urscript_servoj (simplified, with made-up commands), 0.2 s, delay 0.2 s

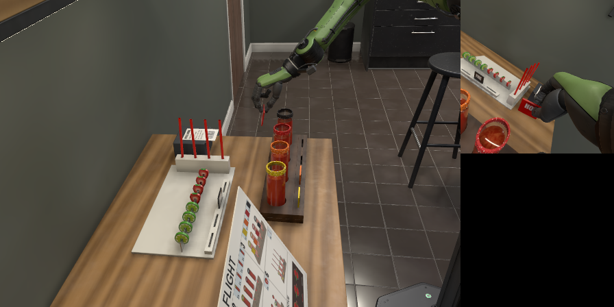R joints -41 92 98 -16 109, 465 -505 1032, 24 6 -97, 93 -31 21, 0, tips 14 42 124, 21 56 123, 4 56 125, -10 40 66. Torso joints 849. Base. Camera 910 599 1644, -23 -80 -55, -95 32 -6
servoj([-0.7149, 1.6127, 1.7152, -0.2879, 1.9049])
rq_move(255)
set_thumb([0.014, 0.042, 0.124])
set_index([0.021, 0.056, 0.123])
set_middle([0.004, 0.056, 0.125])
set_ring([-0.010, 0.040, 0.066])
set_torso([0.849])
set_base([0.000, 0.000, 0.0000])

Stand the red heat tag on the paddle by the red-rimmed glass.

servoj([-0.7277, 1.6220, 1.9728, -0.8357, 1.7681])
set_thumb([0.018, 0.055, 0.119])
set_index([0.021, 0.050, 0.121])
set_middle([0.004, 0.050, 0.122])
set_base([0.000, 0.000, -0.0007])
